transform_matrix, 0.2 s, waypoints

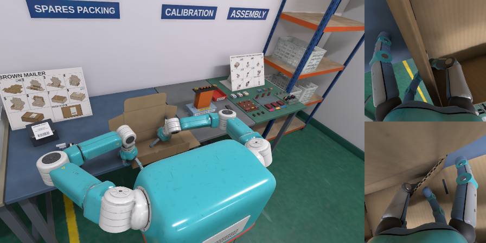R 528 -80 807, 53 6 -85, -75 -43 -50, 0, tips 0 -10 124, 76 0 122, 0 1 120, -76 0 122. L 418 132 803, 6 -9 -99, 48 -87 11, 6, tips 0 17 121, 82 0 119, 0 -3 117, -82 0 119. Base. Camera -255 329 1663, 64 -45 -63, -48 -87 14
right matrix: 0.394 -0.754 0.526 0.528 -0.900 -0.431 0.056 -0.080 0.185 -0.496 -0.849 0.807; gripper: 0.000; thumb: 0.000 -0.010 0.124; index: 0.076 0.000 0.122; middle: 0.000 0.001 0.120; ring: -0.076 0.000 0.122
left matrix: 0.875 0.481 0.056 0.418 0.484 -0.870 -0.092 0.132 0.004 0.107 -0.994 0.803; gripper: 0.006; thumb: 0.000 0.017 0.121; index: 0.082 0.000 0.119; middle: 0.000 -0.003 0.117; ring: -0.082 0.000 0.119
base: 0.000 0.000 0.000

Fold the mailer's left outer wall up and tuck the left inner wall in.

right matrix: 0.394 -0.763 0.512 0.528 -0.900 -0.434 0.047 -0.082 0.187 -0.479 -0.857 0.794; thumb: 0.000 0.020 0.102; index: 0.076 0.000 0.121; middle: 0.000 -0.029 0.090; ring: -0.076 0.000 0.121
left matrix: 0.870 0.491 0.054 0.418 0.494 -0.865 -0.088 0.137 0.004 0.103 -0.995 0.803; gripper: 0.000; thumb: 0.000 -0.003 0.109; index: 0.080 0.000 0.120; middle: 0.000 0.014 0.104; ring: -0.080 0.000 0.120
